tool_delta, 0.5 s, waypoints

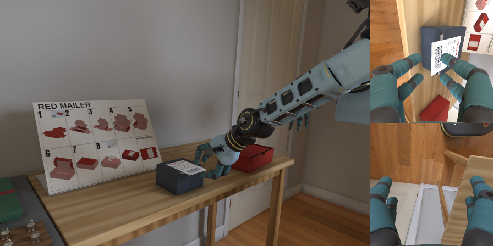R 594 219 1258, 0 100 0, -66 0 -75, 112, tips 19 -66 131, 19 66 131, -19 67 131, -19 -66 131. L 70 256 707, -48 70 53, -48 -71 52, 27, tips 19 21 131, 19 -22 131, -19 -21 131, -19 22 131. Base. Camera 361, 1 18 98, 100 -4 0

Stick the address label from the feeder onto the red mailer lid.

R499500500500500500500t500500500i500500500m500500500r500500500 L493508541500499501499t500500500i500501500m500500500r500499500 B500500500
